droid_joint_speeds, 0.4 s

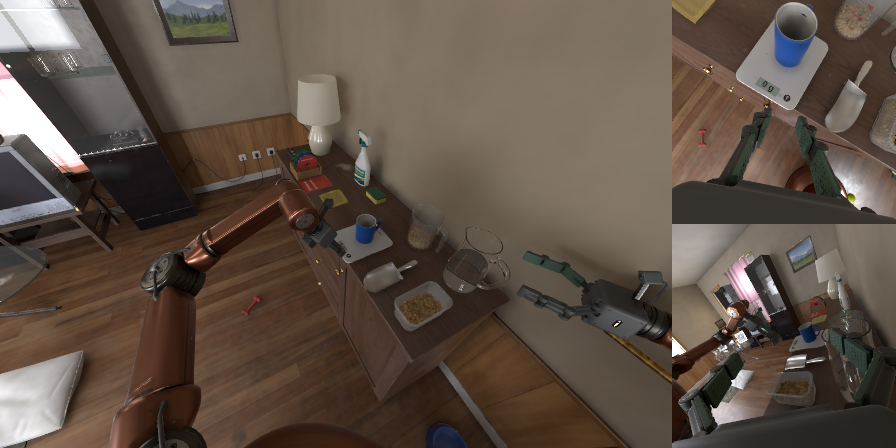R joints 34 64 16 104 130 -65 150, 644 -284 1074, 34 94 -7, 92 -35 -19, 138. L joints 75 63 -36 96 -102 87 16, 694 192 920, 40 -21 -89, -47 -88 0, 44. Torso joints 226. Camera 211 26 1526, 68 23 -70, 32 -95 0

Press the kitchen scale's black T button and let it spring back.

[0.00, 0.00, 0.00, 0.00, 0.00, 0.00, 0.00, 0.00, -0.13, 0.34, 0.20, 0.30, 0.26, 0.07, 0.05, 0.29, 0.000]
